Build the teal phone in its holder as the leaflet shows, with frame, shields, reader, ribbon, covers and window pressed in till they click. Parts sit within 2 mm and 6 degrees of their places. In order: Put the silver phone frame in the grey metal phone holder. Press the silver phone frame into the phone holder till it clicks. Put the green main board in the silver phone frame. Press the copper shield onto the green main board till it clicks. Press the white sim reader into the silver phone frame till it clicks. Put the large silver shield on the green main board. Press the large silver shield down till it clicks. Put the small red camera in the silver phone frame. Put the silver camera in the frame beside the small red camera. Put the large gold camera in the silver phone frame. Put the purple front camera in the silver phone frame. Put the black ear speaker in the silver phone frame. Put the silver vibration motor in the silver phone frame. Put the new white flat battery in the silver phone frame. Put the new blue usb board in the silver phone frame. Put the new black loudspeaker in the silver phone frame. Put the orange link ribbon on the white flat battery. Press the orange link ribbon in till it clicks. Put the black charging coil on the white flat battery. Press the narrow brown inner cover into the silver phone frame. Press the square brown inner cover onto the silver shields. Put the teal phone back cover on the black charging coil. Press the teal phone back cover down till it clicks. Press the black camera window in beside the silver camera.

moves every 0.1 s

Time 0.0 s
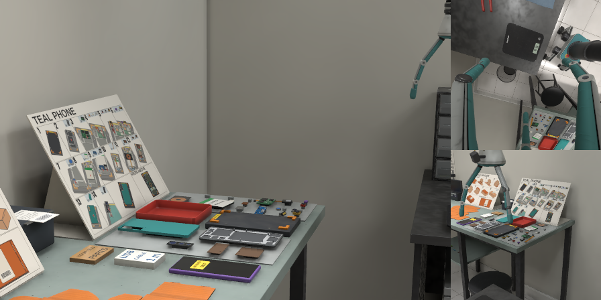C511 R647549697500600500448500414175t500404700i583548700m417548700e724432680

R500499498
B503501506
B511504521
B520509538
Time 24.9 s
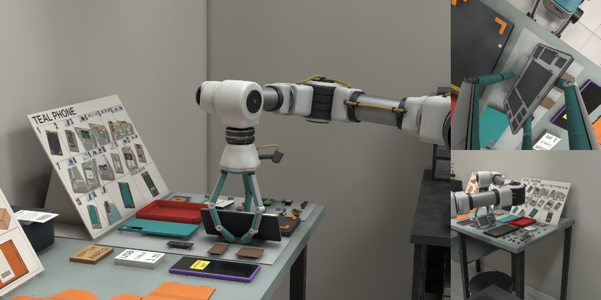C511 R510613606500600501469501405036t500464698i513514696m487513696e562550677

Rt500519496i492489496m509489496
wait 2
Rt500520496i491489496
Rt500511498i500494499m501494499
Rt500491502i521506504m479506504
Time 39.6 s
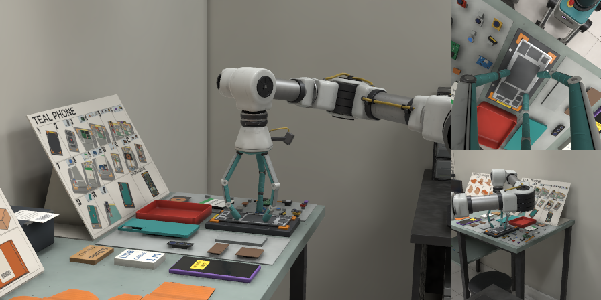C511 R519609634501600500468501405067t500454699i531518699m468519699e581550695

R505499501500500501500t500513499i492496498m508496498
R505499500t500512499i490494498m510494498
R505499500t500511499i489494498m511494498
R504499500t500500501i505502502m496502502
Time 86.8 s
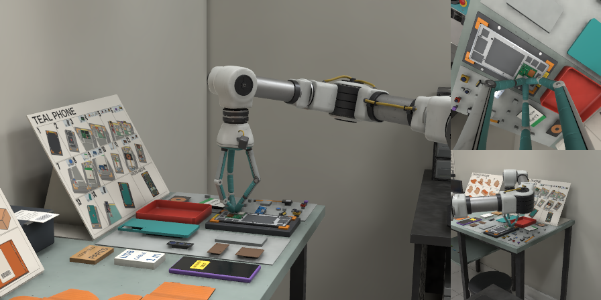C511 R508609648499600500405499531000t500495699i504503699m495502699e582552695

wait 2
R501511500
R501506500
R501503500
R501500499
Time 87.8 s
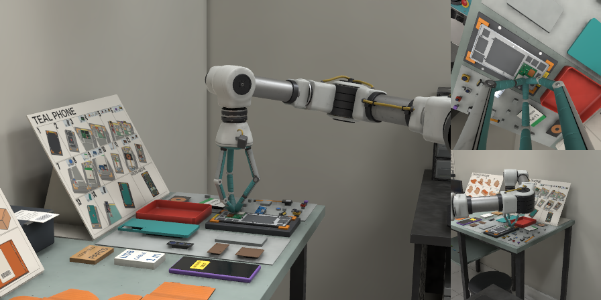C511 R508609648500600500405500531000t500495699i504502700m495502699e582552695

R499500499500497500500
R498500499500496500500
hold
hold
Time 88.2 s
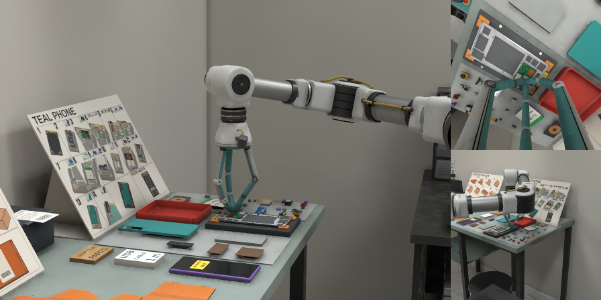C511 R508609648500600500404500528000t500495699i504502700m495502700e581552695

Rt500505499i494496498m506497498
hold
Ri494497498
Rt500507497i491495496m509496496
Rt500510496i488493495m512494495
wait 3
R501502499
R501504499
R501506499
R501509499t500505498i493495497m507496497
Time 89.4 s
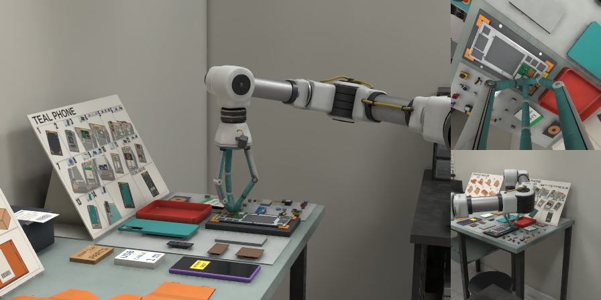C511 R508609648500600500404500527000t500495699i504503700m495503700e582552695

R501510499t500506498i492495497m508496497
R501511500t500509497i489493495m512494495
R500512500
hold
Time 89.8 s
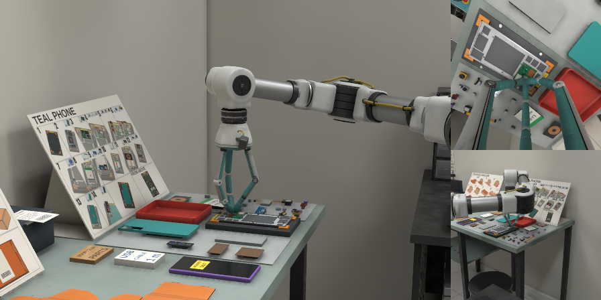C511 R508609648499600500404500527000t500495699i504503699m495503699e582552695

hold
R500507500
R500503499
R500500499
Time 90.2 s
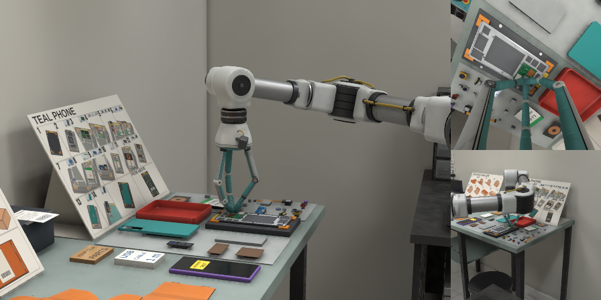C511 R508609648500600500404500527000t500495699i504503699m495503699e581552695

R501497499
R501494499
R501491499
R501486499
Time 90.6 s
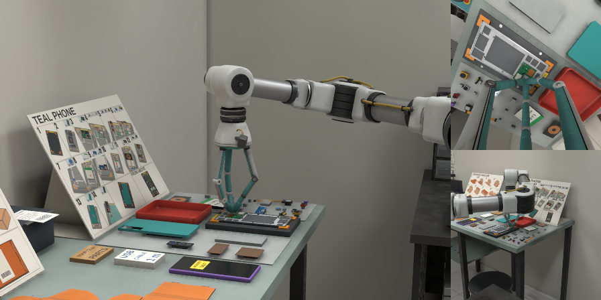C511 R508609648500600500404500527000t500495699i504503699m495503699e581552695

R501483499
R501484499
R501487498
hold
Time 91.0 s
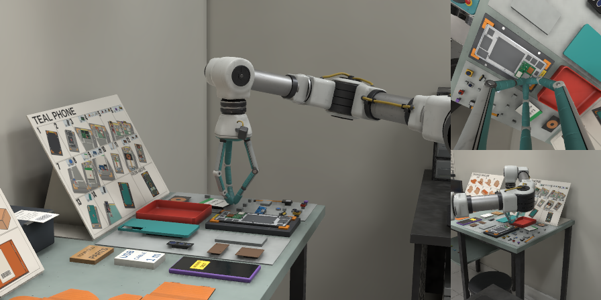C511 R508604648500600500404500527000t500495699i504503699m495503699e581550695

hold
Rt500504499i494496498m506496498
R500498499
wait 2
R501499499t500499500i498499500m502499500
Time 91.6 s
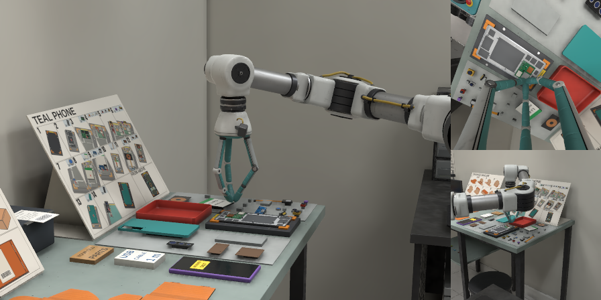C511 R507603648500600500404500527000t500494700i504503700m495503700e581549695

Rt500479505i518510506m482511506
Rt500445507i536521507m465520507
Rt500428503i567538502m435538502
Rt500439495i552529498m450529498
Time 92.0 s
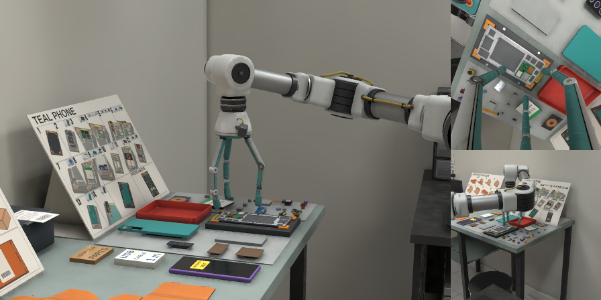C511 R508603648500600500404500527119t500429706i555532707m445532707e581549695

Rt500462492i542524492m458524492
hold
hold
hold
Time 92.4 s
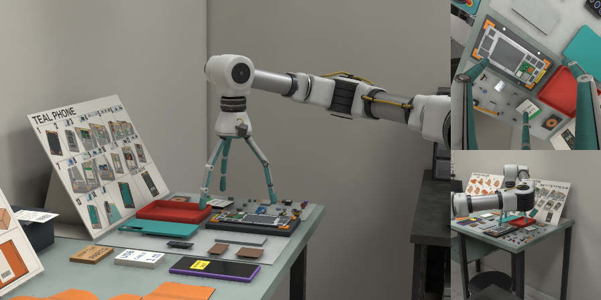C511 R508603648500600500404500527175t500404699i583548700m417548700e581549695

R501499499t500506500i496498499m504498499
R502499499501501500500t500512500i491495499m510495500
R503499500501503500500t500512500i491495500m510494500
R504499501500504500500t500512500i490494500m510494500
R506499502500506500500t500512500i490494500m510494500
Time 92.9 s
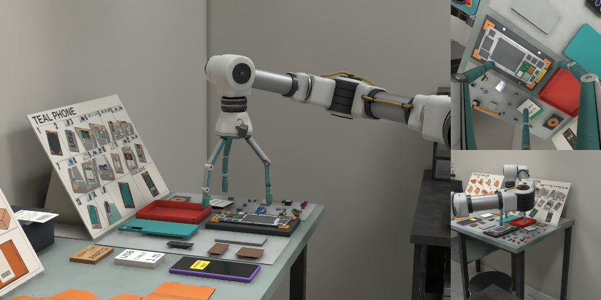C511 R508603648500600500404500529153t500418700i573542700m429541700e581549695

R507500503500507500500t500512500i490494500m510494500
R509500504500508500500t500512500i490494500m510494500
R510500505500509500500t500512500i490494500m510494500
R511500505500510500500t500512500i490494500m510494500
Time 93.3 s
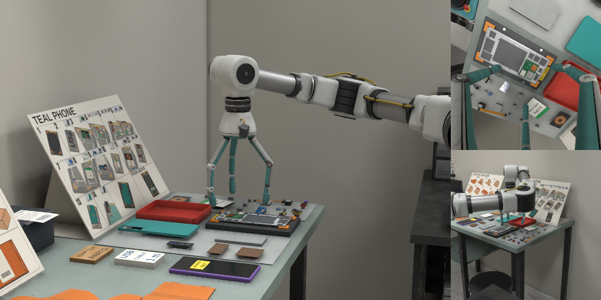C511 R511603650500600500407500537121t500434700i559534700m442533700e584550697

R512500506500512500500t500512500i490494500m510494500
R513500506500513500500t500512500i490494500m510494500
R514500507500514500500t500512500i490494500m510494500
R515500508500514500500t500512499i490494500m511494500
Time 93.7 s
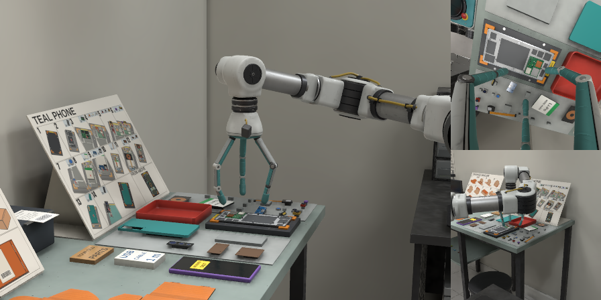C511 R514604652500600500412500548095t500448700i548528700m453527700e588550699

R516500508500515500500t500512488i490494498m511494495e516499510
R516500508500516500500t500512478i490494488m511494485
R517500509500517500500t500512471i490494479m510494474
R517500510500517500500t500511480i489494472m509495474
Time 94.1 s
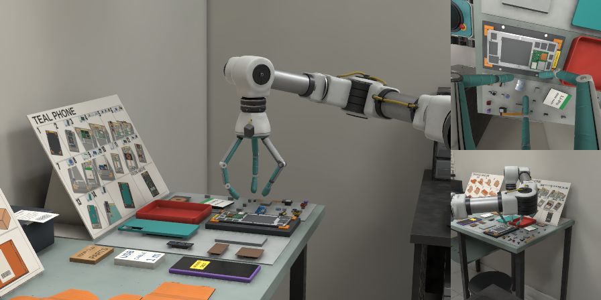C511 R520604655500600500423500564056t500467677i532518688m470517684e593550702

R518501510500518500500t500511490i491495480m508495483
R518501510500518500500t500510498i491495489m509495493
R519501510501519500500t500510500i492496498m508496499
R519500510501519500500t500505500i491495499m505498500
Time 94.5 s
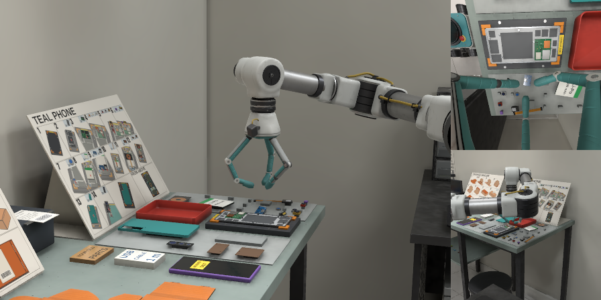C511 R525605658500600500438500579030t500481667i520511668m481511667e599551705

R519500510500519500500t500504500i496497500m504498500
R519500510500519500500t500501500i499499500m501499500
R519501510500518500500t500504498i498499498m504497498
R519501510500518499500t500501500i498499500m502499500
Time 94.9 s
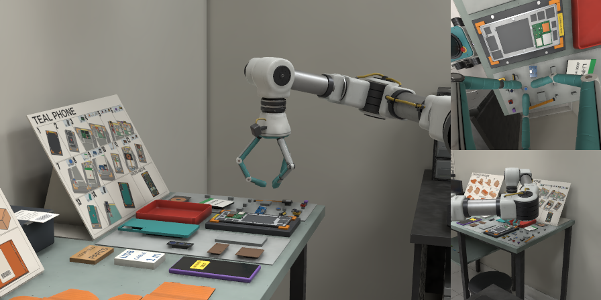C511 R532605662499600500456499590021t500485667i515509667m485509667e606551707

R519501510500518499500t500501499i498499499m502499499
R518500510500518500500t500503499i496498499m504498499
R518500509500518500500t500499501i500500501m500500501
R517500509500518500500
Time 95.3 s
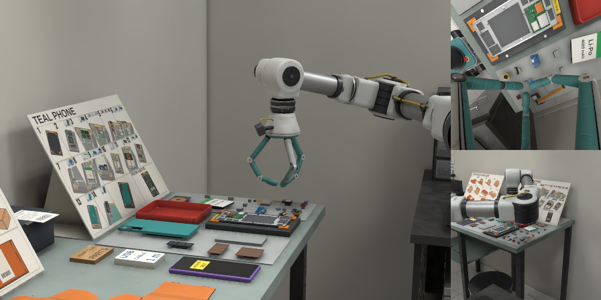C511 R538606665500600500475500597014t500487666i512507666m488507666e612552709

R517500509500517500500
R516500509500516500500t500499500
R516500508500516500500
R515500508500515500500
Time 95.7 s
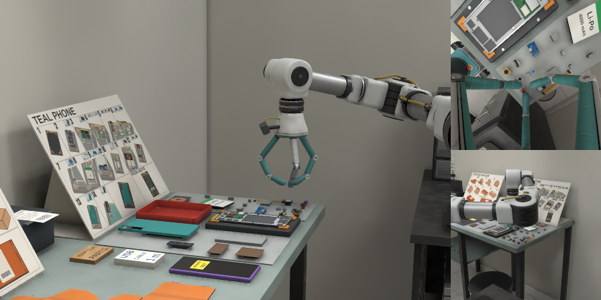C511 R543606668499600500494500600018t500485668i513508668m487508668e619552711

R514500507500514500500
R513500507500513500500
R512500506500512500500
R511500505500511500500
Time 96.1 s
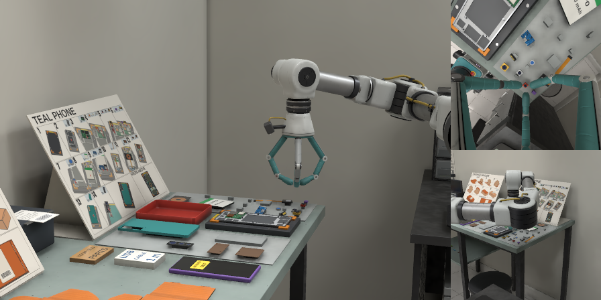C511 R547607670499600500509500600018t500485667i513508668m487508668e624553711

R510500505500510499500
R509500504500509499500
R508500503501507500500
R507501502501506500500
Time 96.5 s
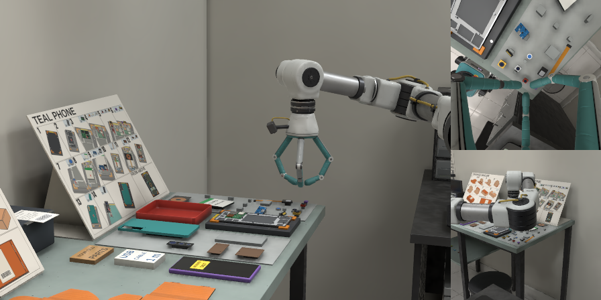C511 R550607672500600500520500598018t500485667i513508668m487508668e627553712

R505503502
R503505501500503500500
R502507500
R502508499
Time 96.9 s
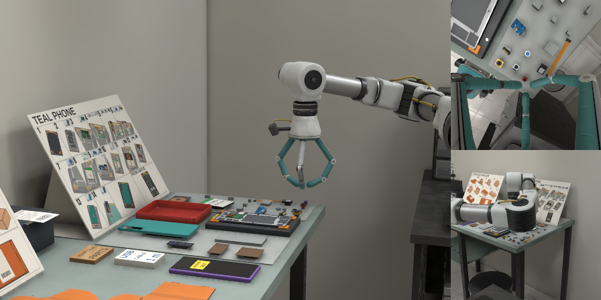C511 R551609673500600500524500597018t500485667i513508668m487508668e629553712

R501509499e506500501
R501509499
R501509499
R501509498
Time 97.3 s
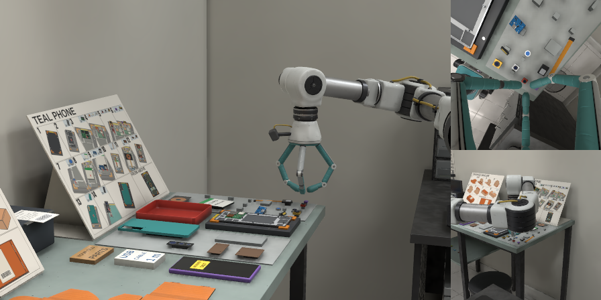C511 R552612673500600500524500597018t500485667i513508668m486508668e630553712

R500508499
R500506499
hold
R501501499
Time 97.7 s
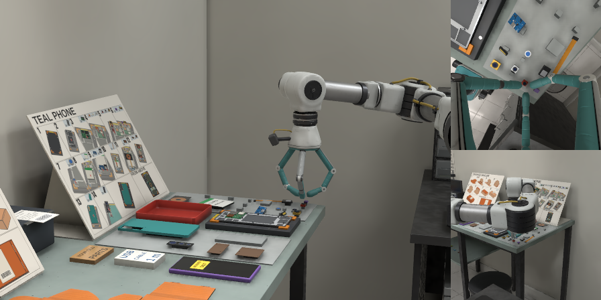C511 R552615673500600500524500597018t500485667i513508668m486508668e630554712

hold
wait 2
R500500499500501500500
R501501499500502500500
R501503499
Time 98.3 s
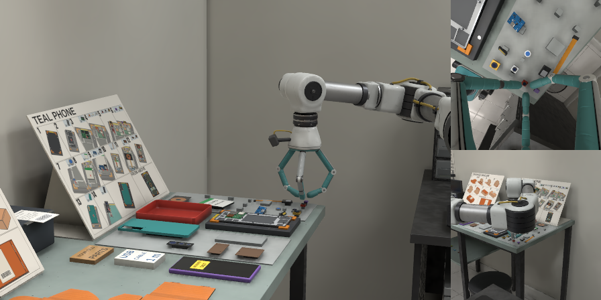C511 R552615673500600500524500597018t500485667i513508668m486508668e630554712

R501506499500502500500
R501508499
R501509498
R501507498
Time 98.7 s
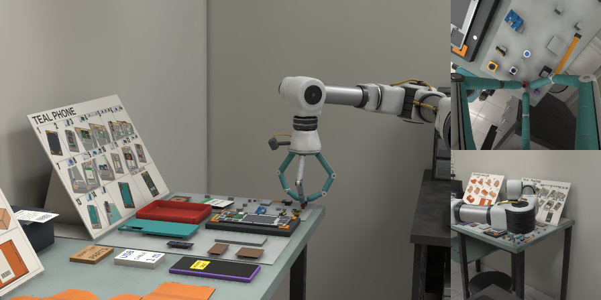C511 R552617673500600500526500596018t500485667i513508668m486508668e631555712

R501505498
R500503499
hold
hold
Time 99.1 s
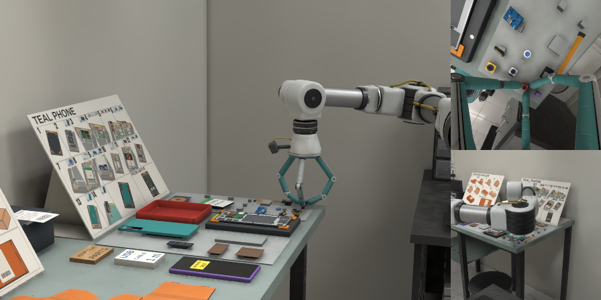C511 R552620673500600500527500596018t500485667i513508668m486508668e631555712

Rt500503500i497498500m503498500
Rt500505500i495497500m504497500
Rt500505500m505497500
Rt500505500i495497500m505497500
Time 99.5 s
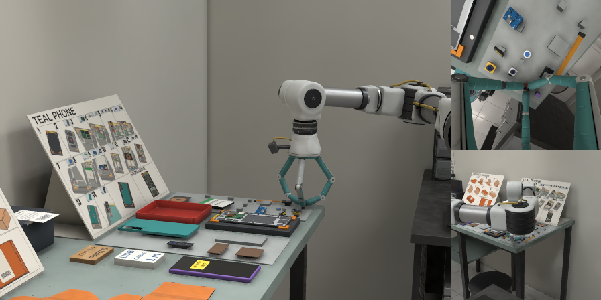C511 R552620673500600500527500596010t500489668i510505668m490506668e631555712

Rt500501499i498499498m503499498
Rt500503497i494497496m505497496
hold
Rt500504498m506497497
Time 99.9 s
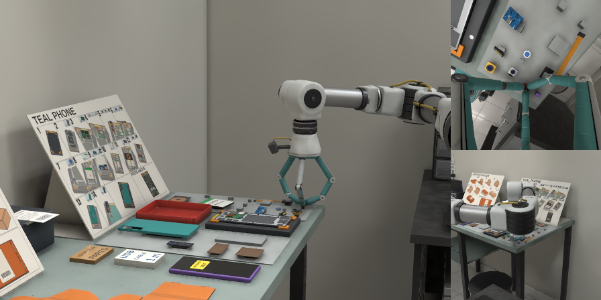C511 R552620673500600500527500596009t500490666i510505668m490505667e631555712

Ri493497496
Rt500505498i493496496m507496496
Rt500505497i492496495m508496495
Rt500506497i491495495m509495495
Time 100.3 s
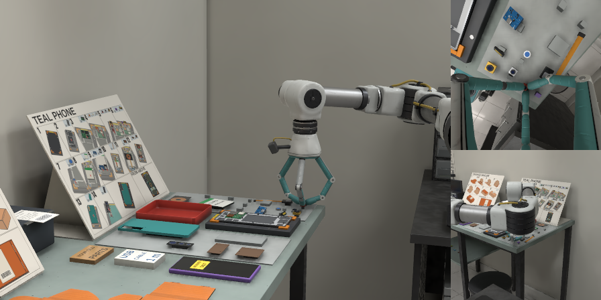C511 R552620673500600500527500596009t500490666i510505667m490505667e631555712

hold
R501497499t500507496i489494494m510494494
R501493499
R500488498t500508496i488494493m511494494
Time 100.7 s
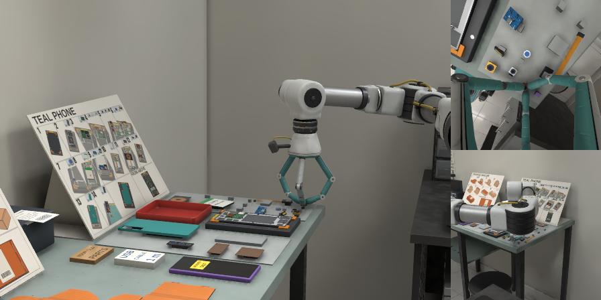C511 R552619673500600500526500596008t500490666i510505668m490505667e631555712

R499484496
R493483491
R485486483
R474491474500501500500
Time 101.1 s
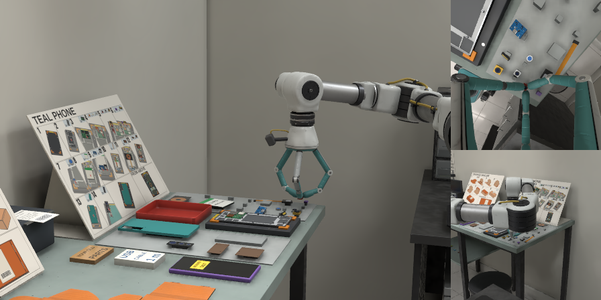C511 R549614670500600500527500596008t500490666i510505668m490506667e627554712

R465495465
R458497457500502500500e442498485
R452498452e436497480
R449499448500502501500e435497475
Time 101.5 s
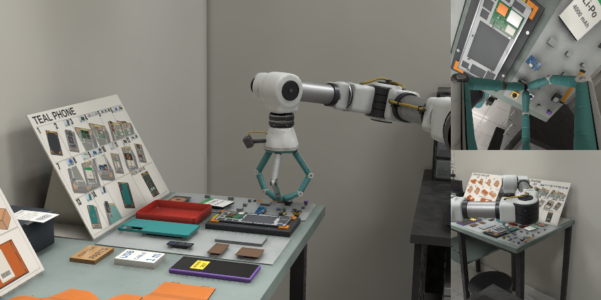C511 R534614658500600500528500596008t500490666i510505668m490506667e609554708

R448499447500502501500
R450499449500503501500
R454499453
R460500459500502501500
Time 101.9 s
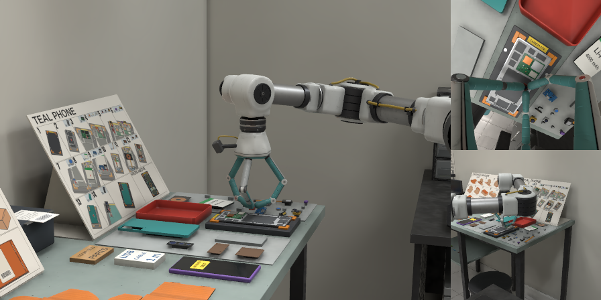C511 R517614643501600500531500595008t500490666i510505668m490506667e587553699

R468500467
R478501477
R488502487
R495502494
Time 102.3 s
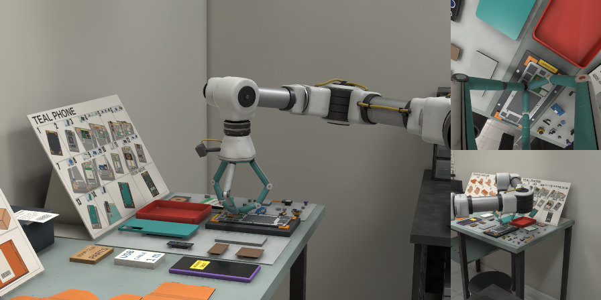C511 R509615636500600500532500595008t500490666i510505668m490506667e578553692

R499502497t500507496i487494491m511493493
hold
hold
hold
hold
